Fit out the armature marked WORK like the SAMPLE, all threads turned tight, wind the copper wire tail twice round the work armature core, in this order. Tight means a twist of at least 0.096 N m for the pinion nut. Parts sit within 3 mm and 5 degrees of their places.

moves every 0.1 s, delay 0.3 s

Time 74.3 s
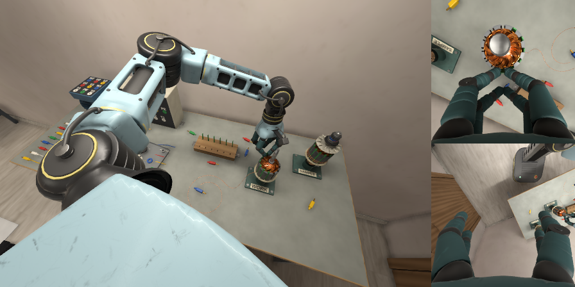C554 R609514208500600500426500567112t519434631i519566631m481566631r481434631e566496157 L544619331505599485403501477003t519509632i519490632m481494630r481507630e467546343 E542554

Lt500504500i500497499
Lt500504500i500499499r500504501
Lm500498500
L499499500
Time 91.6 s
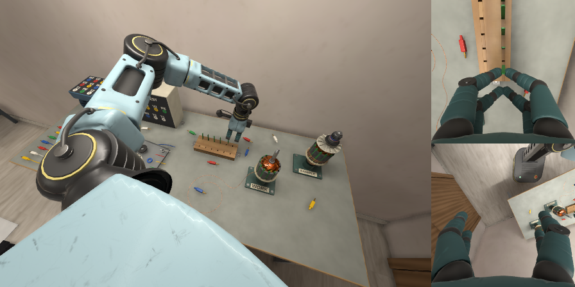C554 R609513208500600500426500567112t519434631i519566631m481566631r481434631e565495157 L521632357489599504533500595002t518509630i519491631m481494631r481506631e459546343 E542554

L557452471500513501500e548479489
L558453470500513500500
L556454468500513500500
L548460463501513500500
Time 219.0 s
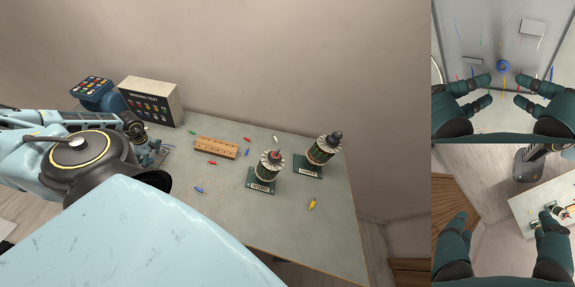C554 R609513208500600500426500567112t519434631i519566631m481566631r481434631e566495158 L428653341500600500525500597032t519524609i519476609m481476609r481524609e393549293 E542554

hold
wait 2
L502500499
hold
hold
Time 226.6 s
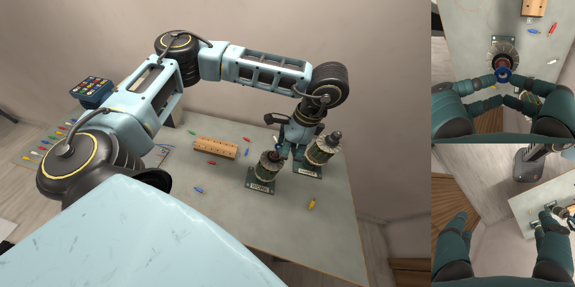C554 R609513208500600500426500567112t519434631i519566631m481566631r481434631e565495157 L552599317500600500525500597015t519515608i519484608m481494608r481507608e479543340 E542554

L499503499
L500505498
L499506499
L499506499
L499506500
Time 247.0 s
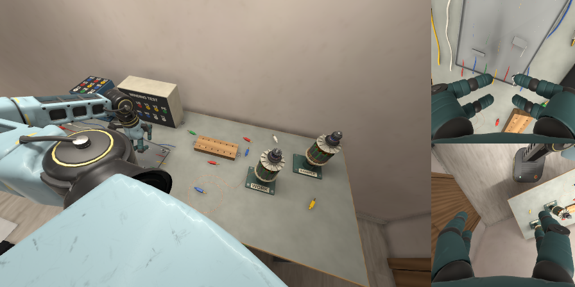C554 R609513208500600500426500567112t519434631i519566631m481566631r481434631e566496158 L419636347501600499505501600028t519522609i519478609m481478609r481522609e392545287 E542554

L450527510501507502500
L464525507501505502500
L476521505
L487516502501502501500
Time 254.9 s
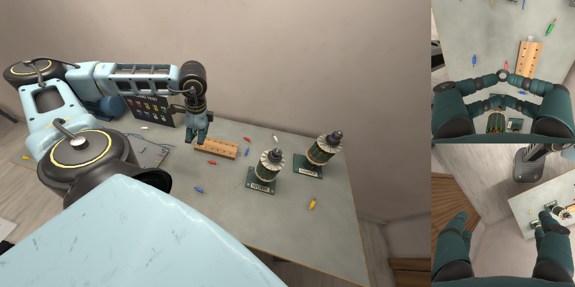C554 R609512208500600500426500567112t519434631i519566631m481566631r481434631e566495158 L489608337499600500520500598010t519513609i519486609m481493608r481507608e411550324 E542554

L575485474
L575489473
L573491472
L567495474
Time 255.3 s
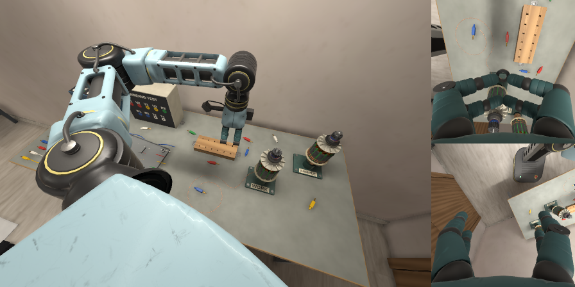C554 R609513208500600500426500567112t519434631i519566631m481566631r481434631e565495157 L519600329499600500520500598010t519513609i519486609m481493608r481507608e445549342 E542554

L558498478
L544501483
L531503488
L517505494
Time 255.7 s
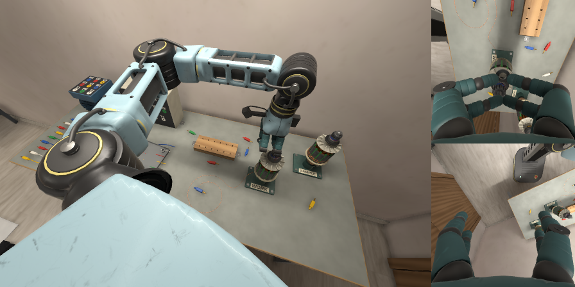C554 R609513208500600500426500567112t519434631i519566631m481566631r481434631e565495157 L543597320499600500520500598010t519513609i519486609m481493608r481507608e471548342 E542554

L507505498
hold
hold
L499500500
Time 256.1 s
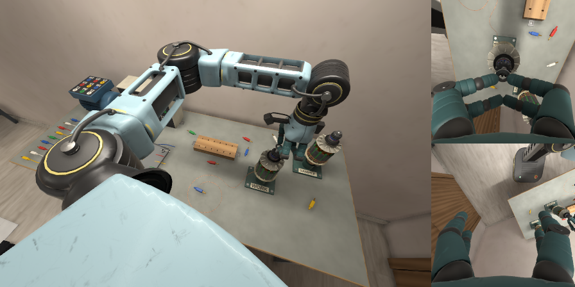C554 R609513208500600500426500567112t519434631i519566631m481566631r481434631e565495157 L552599317499600500520500598010t519513609i519486609m481493608r481507608e480549340 E542554

hold
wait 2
L498500500
L497500500
L497500500
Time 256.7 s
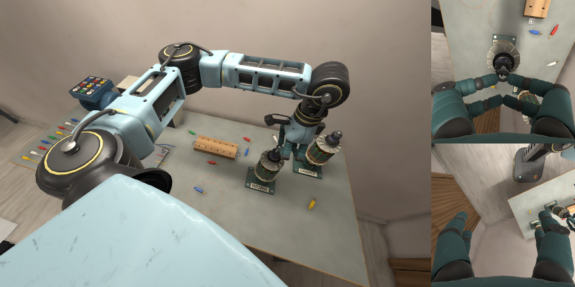C554 R609513208500600500426500567112t519434631i519566631m481566631r481434631e565495157 L553599317500600500520500598010t519513609i519486609m481493608r481507608e480549340 E542554

hold
hold
hold
L498500500
L499502501
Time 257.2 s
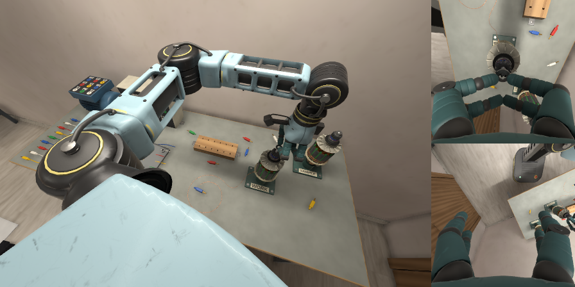C554 R609513208500600500426500567112t519434631i519566631m481566631r481434631e565495157 L552599317500600500520500598010t519513609i519486609m481493608r481507608e479549340 E542554

L499504501
L499505500
L499505500
L499505500
L499506500
L499506499
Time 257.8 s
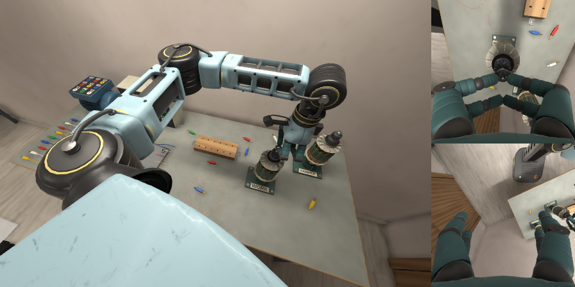C554 R609513208500600500426500567112t519434631i519566631m481566631r481434631e565495157 L552601317500600500520500598010t519513609i519486609m481493608r481507608e479550340 E542554

L498506499
L498505500
L498504500
hold
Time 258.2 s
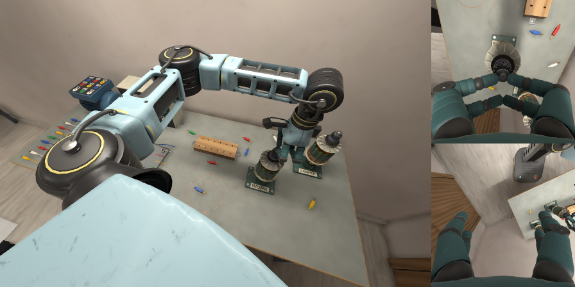C554 R609513208500600500426500567112t519434631i519566631m481566631r481434631e565495157 L552603317500600500520500598010t519513609i519486609m481493608r481507608e479551340 E542554

hold
hold
Li500503499
Lt500499500i500501500r500499500
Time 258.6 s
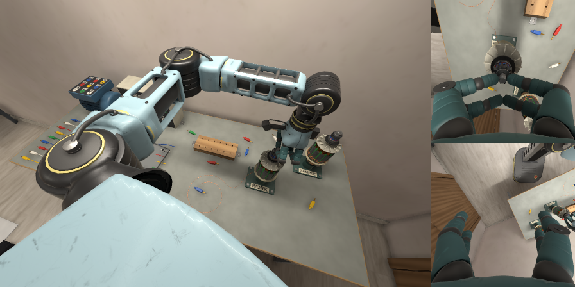C554 R609513208500600500426500567112t519434631i519566631m481566631r481434631e565495157 L552604317500600500520500598010t519513609i519486609m481493608r481507608e479551340 E542554

L499499500t500501500i500499500m500499500r500501500
Lt500504500i500497499m500496500r500504500
Lt500506500i500494500m500494500r500506500
Lt500504500i500498500m500492501r500508501
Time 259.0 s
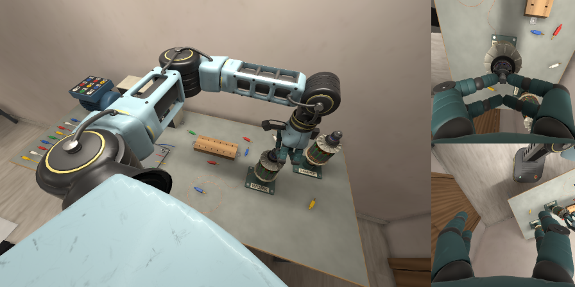C554 R609513208500600500426500567112t519434631i519566631m481566631r481434631e565495157 L552604317500600500520500598010t519512609i519486610m481493608r481507608e479551340 E542554

Lm500493501r500507501
hold
hold
hold
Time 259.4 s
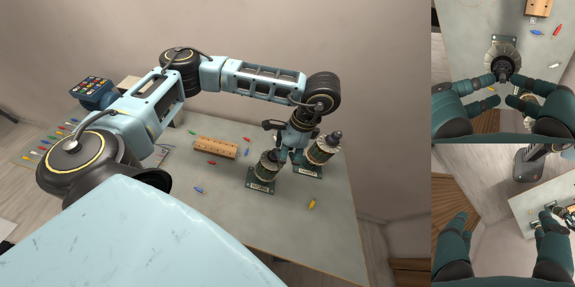C554 R609513208500600500426500567112t519434631i519566631m481566631r481434631e565495157 L552604317500600500520500598019t519517610i519482610m481488608r481512608e479551340 E542554

hold
L499499500
L499497500
L499492499
L498488499e500492501
L494484501500498500500
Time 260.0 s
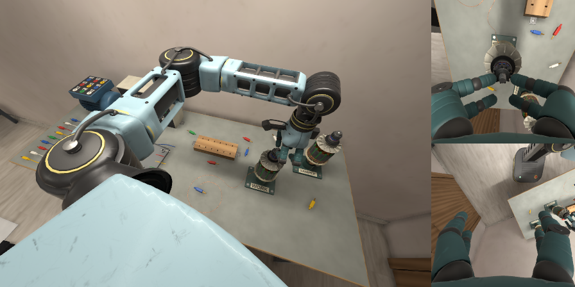C554 R609513208500600500426500567112t519434631i519566631m481566631r481434631e565495157 L552604317500600500520500598018t519518610i519483609m481483609r481517609e479551340 E542554

L488483504500496500500
L478486508500493500500
L467492512500490500500
L454503516500486500500
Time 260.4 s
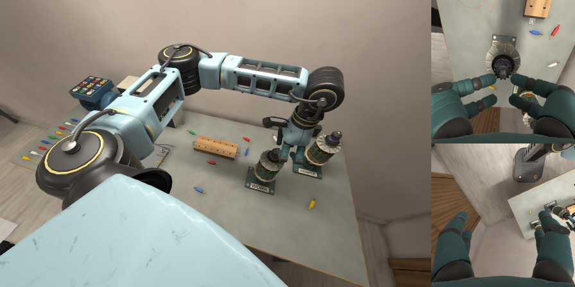C554 R609513208500600500426500567112t519434631i519566631m481566631r481434631e565496157 L551600317500600500519500598018t519518610i519483609m481483609r481517609e478549341 E542554

L444514520500483500500
L437524523500480500500
L432529525500479501500
L430532525499478501500
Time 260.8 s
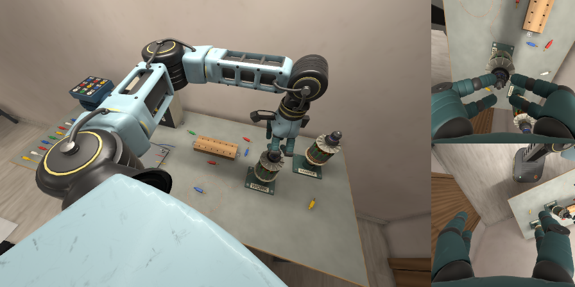C554 R609513208500600500426500567112t519434631i519566631m481566631r481434631e565496157 L539599322501600500506500600018t519518610i519483609m481483609r481517609e463549343 E542554

L430532525499478501500
L430532524500478501500
L430532524500478501500
L430532524500478501500
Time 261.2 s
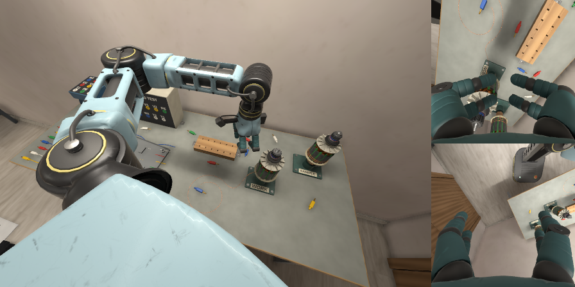C554 R609513208500600500426500567112t519434631i519566631m481566631r481434631e565496157 L519607329501600500483500599018t519518610i519483609m481483609r481517609e443552341 E542554

L431532525500478501500
L431532525501478501500
L431532524501478501500e463491464
L431531524501478501500e469493466
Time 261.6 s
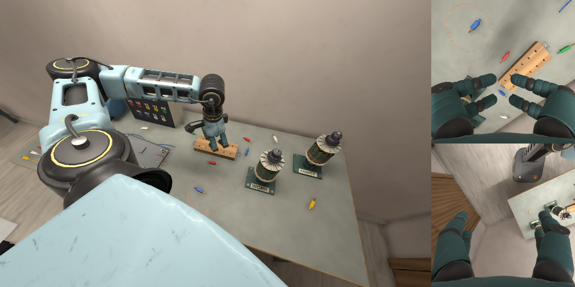C554 R609513208500600500426500567112t519434631i519566631m481566631r481434631e565496157 L495619338501600499457501590018t519518610i519483609m481483609r481517609e419553330 E542554

L431531524500478501500e476493470
L434531524500479500500e483496477
L437532522500480501500
L446532519501483501500
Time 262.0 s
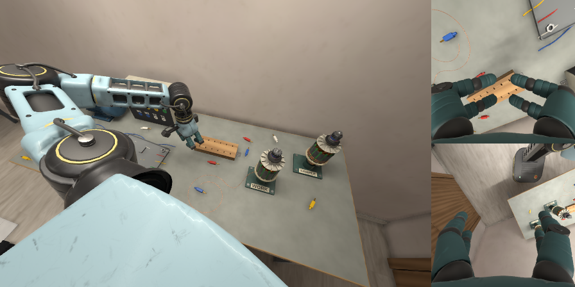C554 R609512208500600500426500567112t519434631i519566631m481566631r481434631e566495158 L467632349501600500432501573018t519518610i519483609m481483609r481517609e403548314 E542554

L455531516501486501500
L469528511501490501500
L480523507501493500500
L490517503
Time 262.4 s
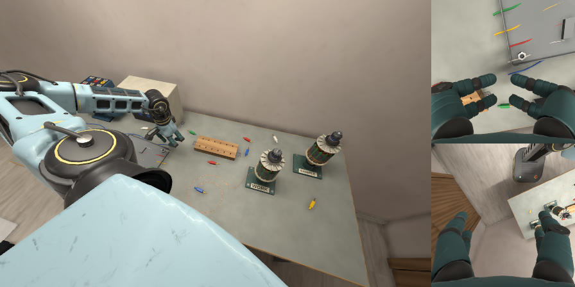C554 R609513208500600500426500567112t519434631i519566631m481566631r481434631e566496157 L446644356500600499417501555018t519518610i519483609m481483609r481517609e401548311 E542554

L496511501
hold
hold
hold
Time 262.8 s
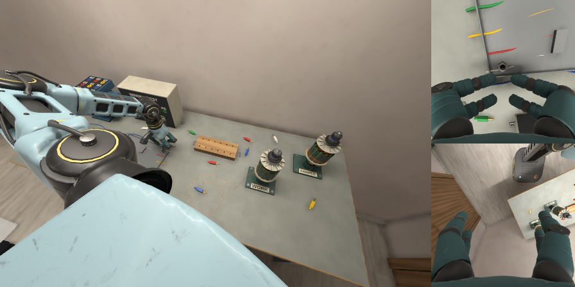C554 R609513208500600500426500567112t519434631i519566631m481566631r481434631e566495157 L439652359501600500412501548018t519518610i519483609m481483609r481517609e402549313 E542554

hold
L500500499
L500503498
L501508498500499500500
L501512498500498500500
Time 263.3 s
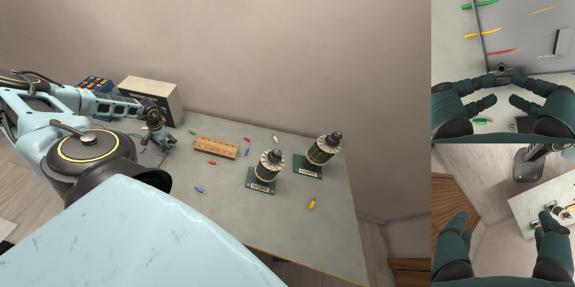C554 R609513208500600500426500567112t519434631i519566631m481566631r481434631e566495157 L439653359500600500412500548018t519518610i519483609m481483609r481517609e402549313 E542554

L501514498500498500500
L500513499500498501500
L500511499
L500508499
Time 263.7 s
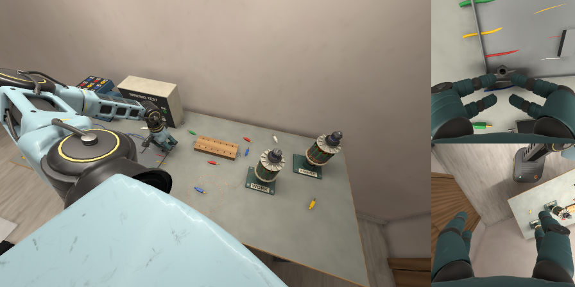C554 R609513208500600500426500567112t519434631i519566631m481566631r481434631e566495157 L439657359500600500412500547018t519518610i519483609m481483609r481517609e404550315 E542554

hold
hold
hold
Lt500495500i500505500m500505500r500495500
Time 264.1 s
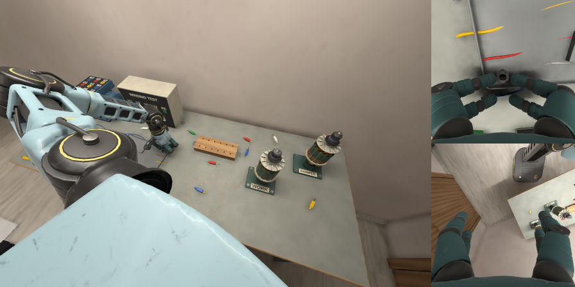C554 R609513208500600500426500567112t519434631i519566631m481566631r481434631e566495157 L439660359500600500411500546018t519518610i519483609m481483609r481517609e405551317 E542554

hold
Lt500495500i500505500m500505500r500495500
Lt500500499i500500499m500505500r500495500
Li500500499m500505500r500495500
Lm500505500r500495500
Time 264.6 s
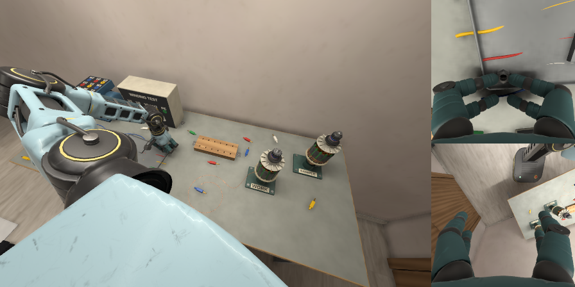C554 R609513208500600500426500567112t519434631i519566631m481566631r481434631e566495157 L439660359500600500411500546011t519514610i519486610m481487609r481512609e405551317 E542554

Lm500505500r500495500
Lt500499500i500501499m500501499r500499499
Lt500498499i500503498m500501498r500499498
hold
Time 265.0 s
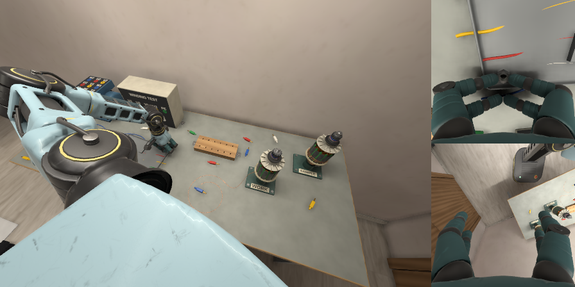C554 R609513208500600500426500567112t519434631i519566631m481566631r481434631e566495157 L439660359500600500411500546012t519514609i519486609m481493610r481507609e405551317 E542554

Lt500498499i500503499m500502498r500498498
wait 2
L500498499
L500496499
L502489499t500499500
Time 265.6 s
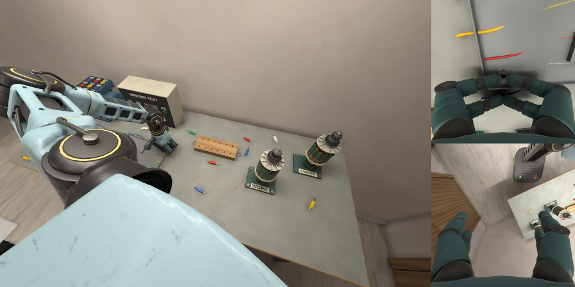C554 R609513208500600500426500567112t519434631i519566631m481566631r481434631e566495157 L439660359500600500411500546007t519512608i519489608m481493608r481507608e405551317 E542554

L505482498i500502499
L512474495500501500500
L521468492m500502499
L533464488500502499500
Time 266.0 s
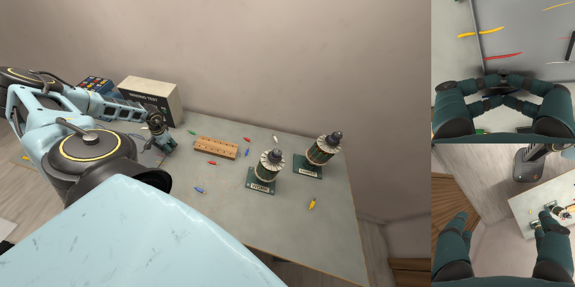C554 R609513208500600500426500567112t519434631i519566631m481566631r481434631e566495157 L440658358500600500411500546007t519512608i519489608m481493608r481507608e404550315 E542554

L544461485500503500500
L555461481500503500500e503504506
L563462478500504500500
L567463477500504499500
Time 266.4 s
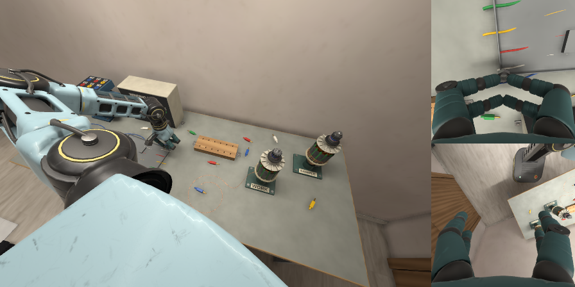C554 R609513208500600500426500567112t519434631i519566631m481566631r481434631e566495157 L448647356500600500412500547007t519512608i519489608m481493608r481507608e402548313 E542554

L568463476499504500500
L568463477499504500500
L568464476499504500500
L568464477500504499500
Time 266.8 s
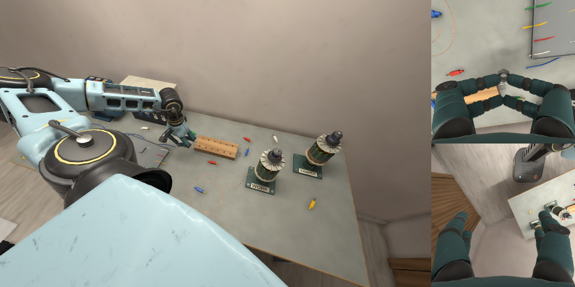C554 R609513208500600500426500567112t519434631i519566631m481566631r481434631e566495158 L467635350500600501414499551007t519512608i519489608m481493608r481507608e405549316 E542554

L567464476500504499500
L567463476500504499500e557499534
L567463476499504499500e563493531
L567463476499504499500
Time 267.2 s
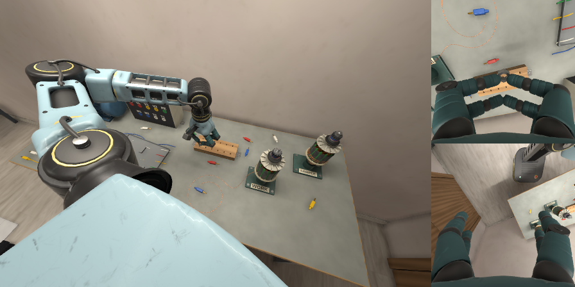C554 R609513208500600500426500567112t519434631i519566631m481566631r481434631e565495157 L494620341499600501417499555007t519512608i519489608m481493608r481507608e422553332 E542554

L566465476500504500500
L566467476500504500500
L565472477500504499500
L559479479500504499500
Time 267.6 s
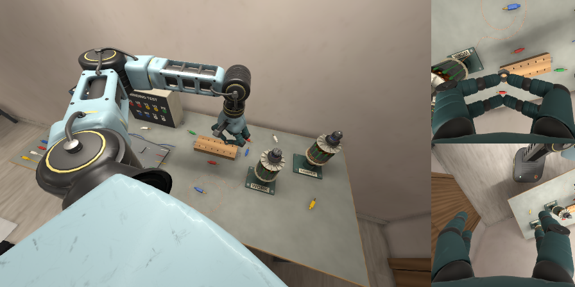C554 R609512208500600500426500567112t519434631i519566631m481566631r481434631e565495158 L515608333500600500419500559007t519512608i519489608m481493608r481507608e439551340 E542554

L551486481
L538494486500502499500
L528500490
L515504495500501498500
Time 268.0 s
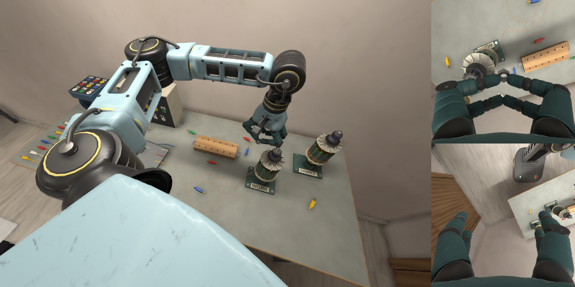C554 R609512208500600500426500567112t519434631i519566631m481566631r481434631e565495158 L540597325499600500422499563007t519512608i519489608m481493608r481507608e469546342 E542554

L507505498
hold
hold
hold
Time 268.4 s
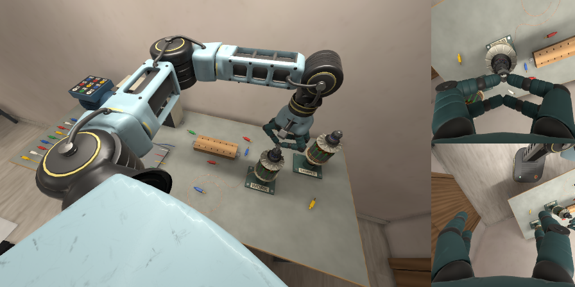C554 R609512208500600500426500567112t519434631i519566631m481566631r481434631e565495158 L550597322499600500423499564007t519512608i519489608m481493608r481507608e476546341 E542554

hold
L498501499501500499500
L498503498504500497500
L498505498505500497500
L498505499
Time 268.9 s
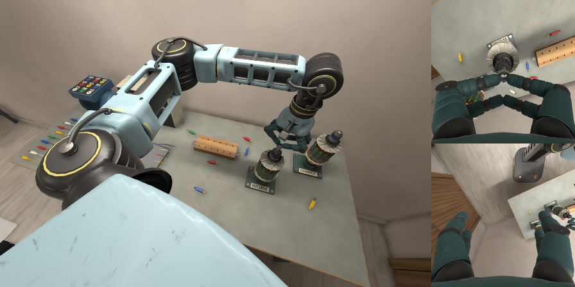C554 R609512208500600500426500567112t519434631i519566631m481566631r481434631e565495158 L551598321500600500423500564007t519512608i519489608m481493608r481507608e477547341 E542554

L498506499
L498506500
L499505500
hold
